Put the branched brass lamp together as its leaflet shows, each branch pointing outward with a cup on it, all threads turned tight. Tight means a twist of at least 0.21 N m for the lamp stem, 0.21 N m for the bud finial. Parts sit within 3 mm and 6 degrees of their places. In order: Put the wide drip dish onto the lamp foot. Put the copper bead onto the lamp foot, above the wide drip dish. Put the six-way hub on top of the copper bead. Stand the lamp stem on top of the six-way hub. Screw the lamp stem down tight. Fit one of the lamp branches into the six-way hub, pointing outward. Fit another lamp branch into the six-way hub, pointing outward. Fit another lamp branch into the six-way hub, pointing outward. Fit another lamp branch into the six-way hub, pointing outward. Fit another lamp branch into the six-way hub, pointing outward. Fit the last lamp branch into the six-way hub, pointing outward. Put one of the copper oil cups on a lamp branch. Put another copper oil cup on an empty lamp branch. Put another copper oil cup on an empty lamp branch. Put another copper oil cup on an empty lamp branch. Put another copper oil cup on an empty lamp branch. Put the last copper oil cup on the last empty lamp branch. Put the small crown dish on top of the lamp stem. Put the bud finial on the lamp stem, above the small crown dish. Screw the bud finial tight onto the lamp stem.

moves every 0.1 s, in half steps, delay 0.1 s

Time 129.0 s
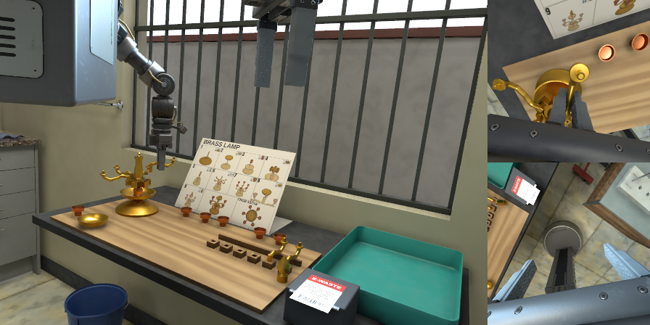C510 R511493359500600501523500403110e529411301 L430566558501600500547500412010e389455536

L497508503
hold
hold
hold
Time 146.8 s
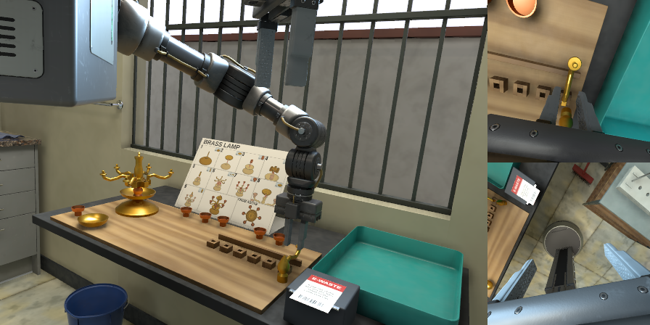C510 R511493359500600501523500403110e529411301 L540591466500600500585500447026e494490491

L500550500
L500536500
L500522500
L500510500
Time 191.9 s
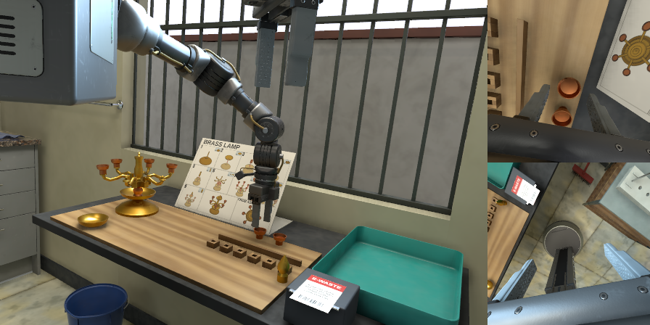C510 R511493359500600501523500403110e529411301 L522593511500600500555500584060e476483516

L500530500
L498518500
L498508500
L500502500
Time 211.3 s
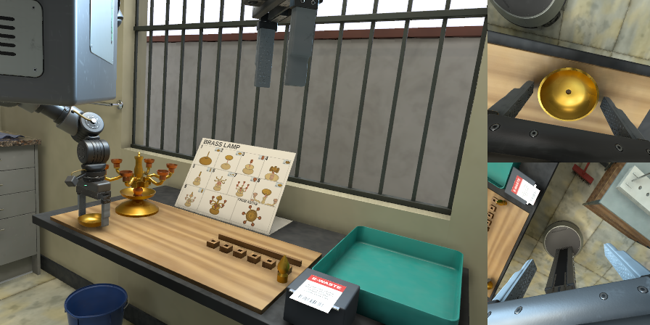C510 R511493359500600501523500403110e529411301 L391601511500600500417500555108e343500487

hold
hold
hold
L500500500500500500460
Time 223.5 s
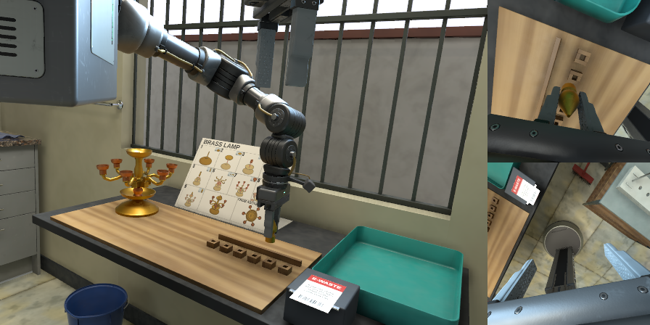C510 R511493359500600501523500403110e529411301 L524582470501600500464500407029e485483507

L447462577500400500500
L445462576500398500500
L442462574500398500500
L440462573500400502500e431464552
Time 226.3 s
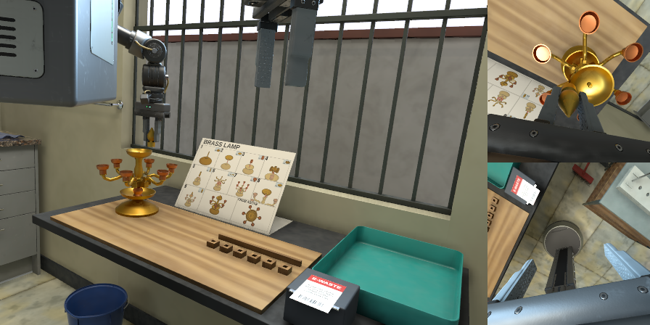C510 R511493359500600501523500403110e529411301 L422540551500600500403500523029e372446528

L466516504500484500500
L484514500
hold
hold
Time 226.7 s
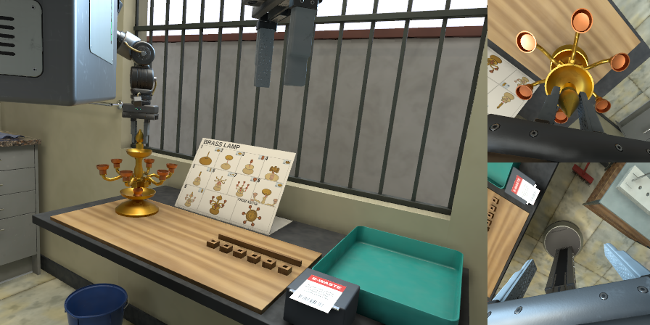C510 R511493359500600501523500403110e529411301 L413543552500600500400500507029e367444525

hold
hold
L500498500500498500500
hold
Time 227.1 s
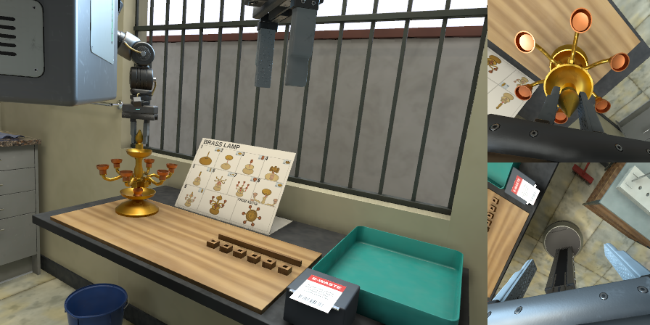C510 R511493359500600501523500403110e529411301 L413543552500600500400500507029e367444525

L500508500
L500522502
L499528502
L499522502
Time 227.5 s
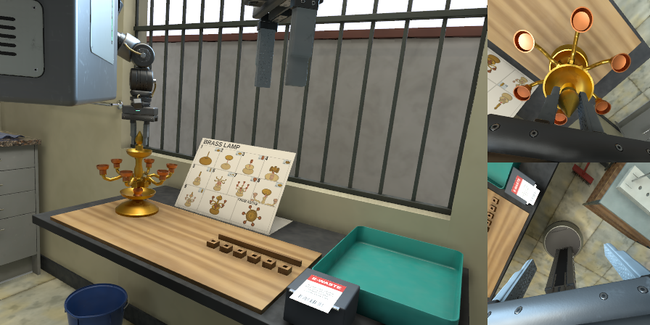C510 R511493359500600501523500403110e529411301 L413545552500600500400500506029e367445525

L500514498
hold
hold
hold
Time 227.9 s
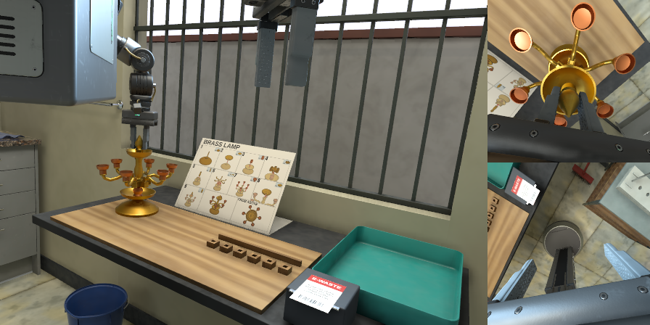C510 R511493359500600501523501403110e529411301 L413548552500600500400500506029e368446526

L500504500500548500500
L500504500500596500500
L500504500500620500500e502494501
L500504500500624500500
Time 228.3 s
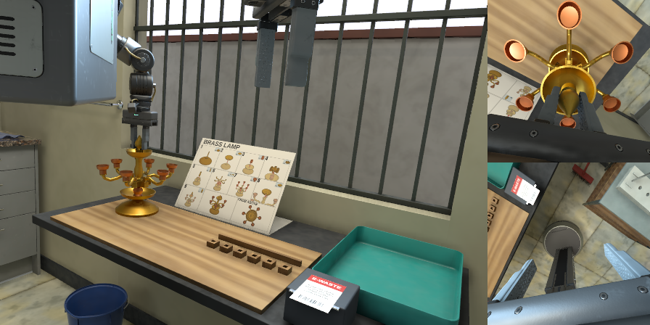C510 R511493359500600501523501403110e529411301 L413548552500600500406500535029e369445526

L500504500500622500500
L500504500500624500500
L500504500500624500500
L500504500500624500500e504490501
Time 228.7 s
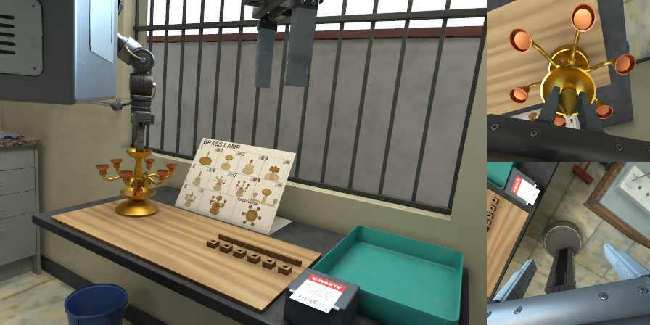C510 R511493359500600501523501403110e529411301 L413548552500600500464500593029e370443526

L500504500500624500500
L500504500500624500500
L500504500500624500500
L500504500500624500500
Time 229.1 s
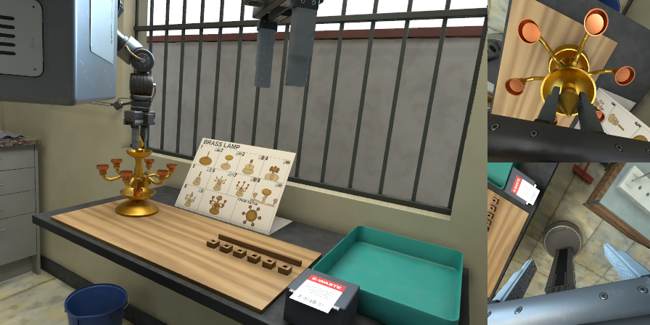C510 R511493359500600501523501403110e529411301 L413548552500600500546500589029e372440527

L500504500498622500500e507494502
L500504500498622500500
L500504500500626500500
L500504500500624500500
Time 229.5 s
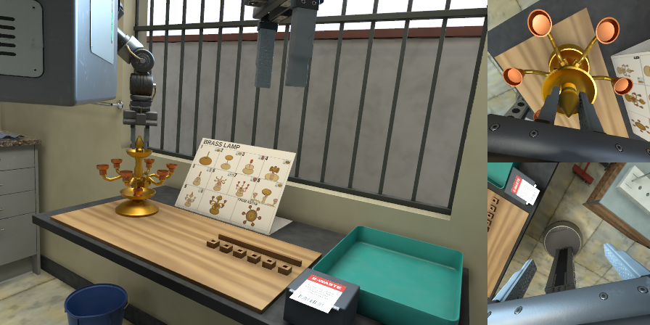C510 R511493359500600501523501403110e529411301 L413548552500600500597500524029e374438527

L500504500500624500500
L500504500500622500500e511492503
L500504500500624500500
L500504500500624500500
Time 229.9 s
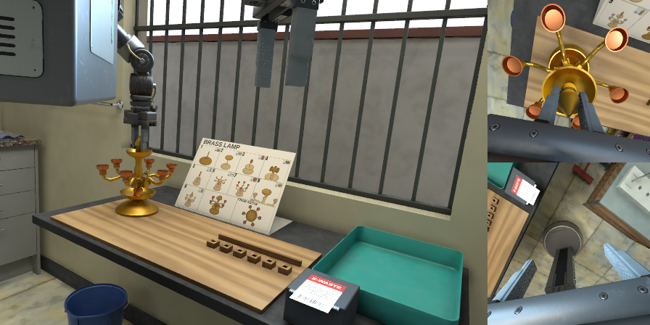C510 R511493359500600501523501403110e529411301 L413548552500600500582500443029e376435528

L500504500500624500500
L500504500500624500500e511494503
L500504500500624500500
L500504500500624500500
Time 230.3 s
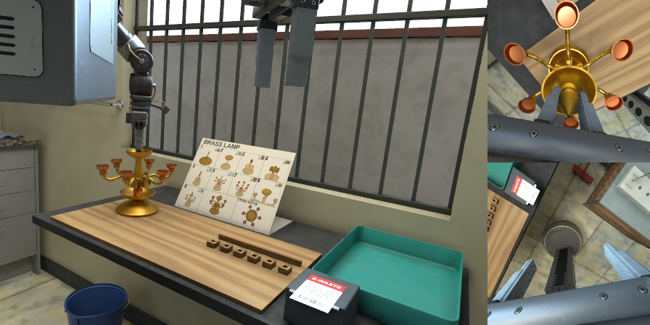C510 R511493359500600501523501403110e529411301 L413548552500600500511500401029e378433528

L500504500500624500500
L500504500500616500500e509496502
L500504500500576500500
L500504500500534500500
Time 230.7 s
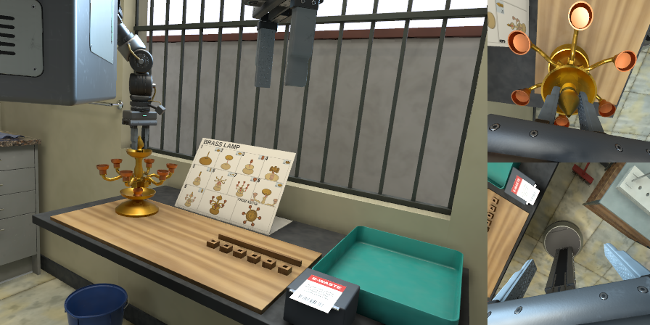C510 R511493359500600501523501403110e529411301 L413548552500600500434500425029e380430529

hold
hold
L500504500500500500513
hold
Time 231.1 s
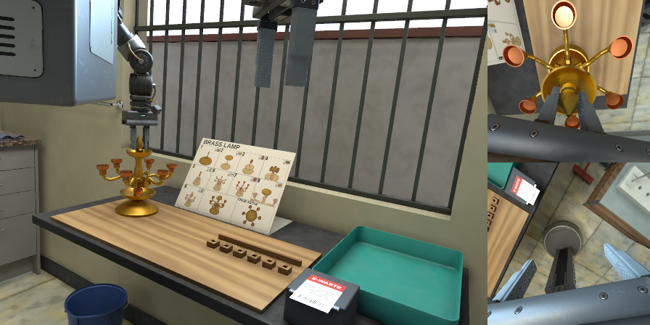C510 R511493359500600501523501403110e529411301 L413548552500600500424500435029e380430528

hold
hold
L500502500500494500500
L500500500500454500500
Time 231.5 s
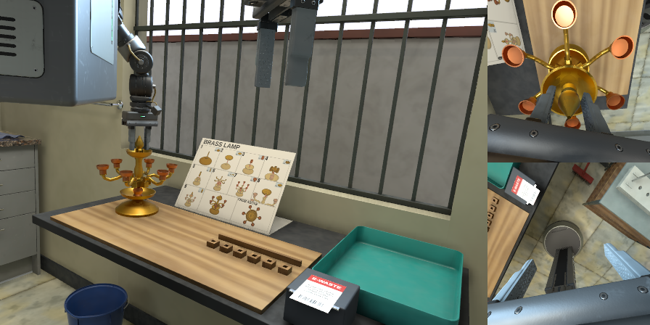C510 R511493359500600501523500403110e529411301 L413549552500600500424500435042e381431529

L500498498500408500500
L500498498500382500500
L500500500500378500500
L500502500500376502500e487516499
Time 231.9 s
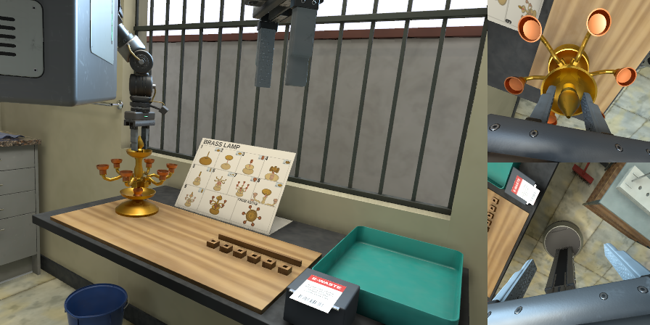C510 R511493359500600501523501403110e529411301 L413548552500600500476500403042e379432528

L500500500500376502500
L500500500500378500500
L500500500500376500500
L500500498500376500500
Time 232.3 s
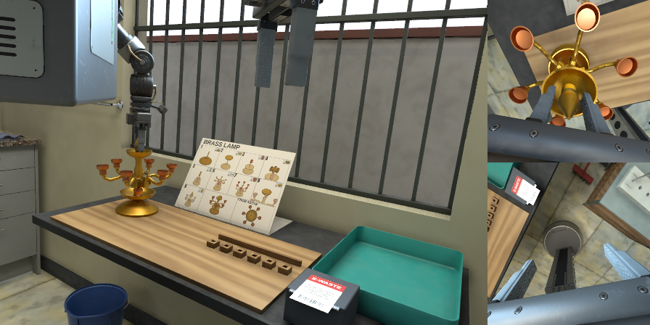C510 R511493359500600501523500403110e529411301 L413549552500600500558500418042e377434528

L500498500500376500500e487514497
L500498500500378500500
L500500500500378500500
L500500500500378502500
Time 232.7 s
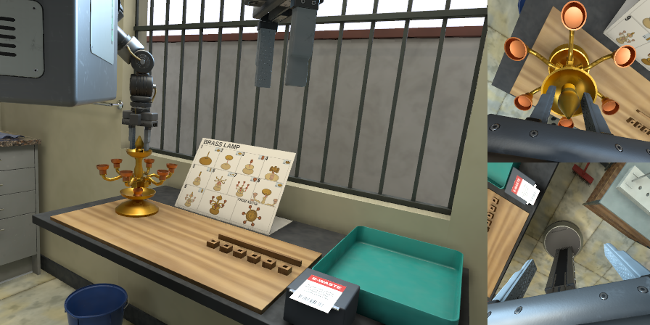C510 R511493359500600501523500403110e529411301 L413548552500600499599500490042e375437528

L500500498500376502500e487514497
L500500500500376500500
L500500500500376500500
L500500500500374500500
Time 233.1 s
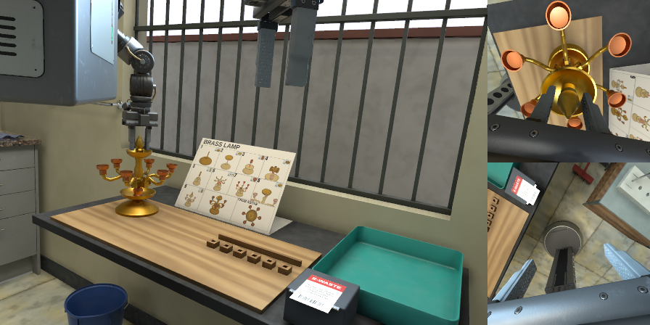C510 R511493359500600501523501403110e529411301 L413549552500600500573500568042e373439527

L500500498500376500500e489514497
L500500498500378500500
L500500500500376500500
L500500500500376500500
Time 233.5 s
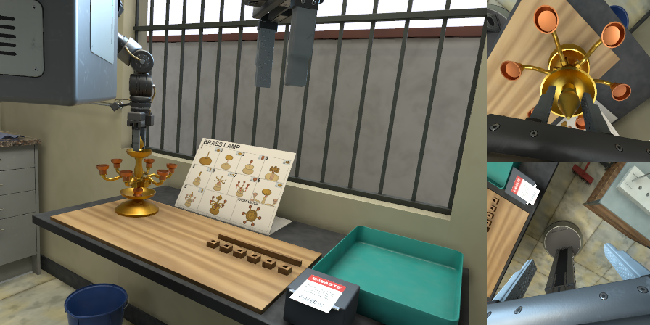C510 R511493359500600501523500403110e529411301 L413549552500600500495500600042e371442527

L500500500500386500500e489516497
L500500500500426500500
L500500500500468500500
hold
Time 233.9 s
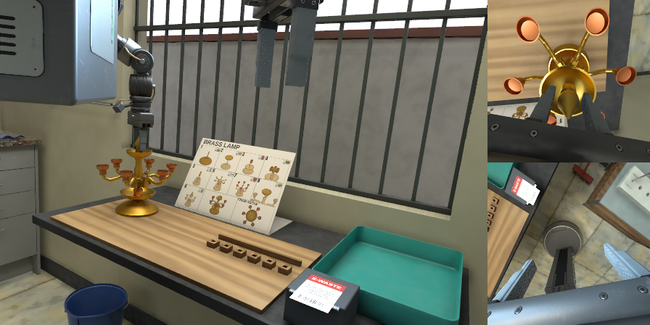C510 R511493359500600501523500403110e529411301 L413549552501600500436500577042e369444526

hold
L501498498500502500460
L502498500500500500460
L500500500500500500462
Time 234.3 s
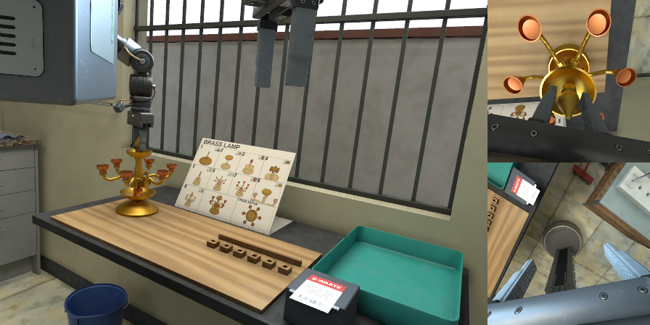C510 R511493359500600501523500403110e529411301 L413549552501600500435500576031e369444526

L500500500
L500500500500508500500
L500500500500548500500
L500500500500592500500
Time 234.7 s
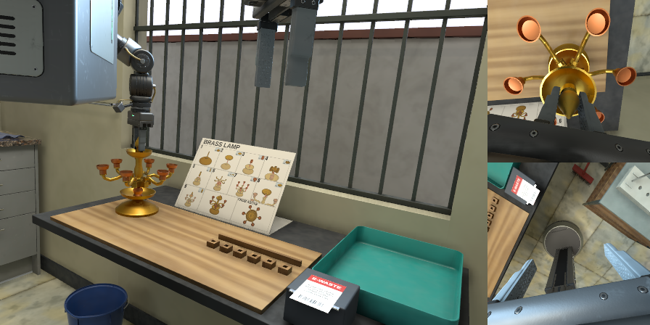C510 R511493359500600501523500403110e529411301 L413549552501600500439500579029e369444526

L500500500500618500500
L500500500500622500500e511490503
L500500500500624500500
L500500500500622500500
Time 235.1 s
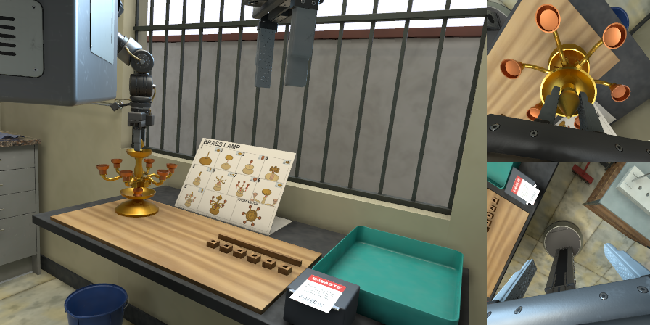C510 R511493359500600501523500403110e529411301 L413549552501600500514500599029e371441527

L500500500500622500500e507490502
L500500500500624500500
L500500500500626500500
L500500500500624500500
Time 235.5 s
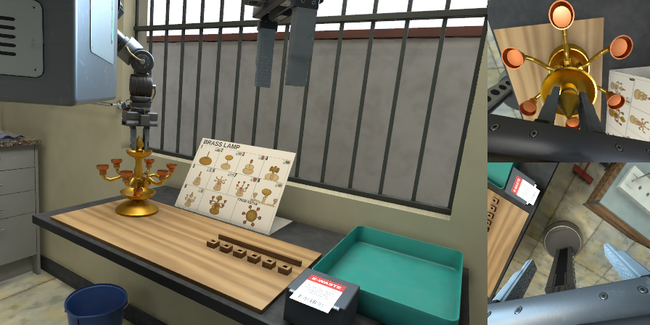C510 R511493359500600501523500403110e529411301 L413549552500600499584500554029e373439527

L500500500500624500500e509490502
L500500500500624500500
L500500500500622500500
L500500500500624500500
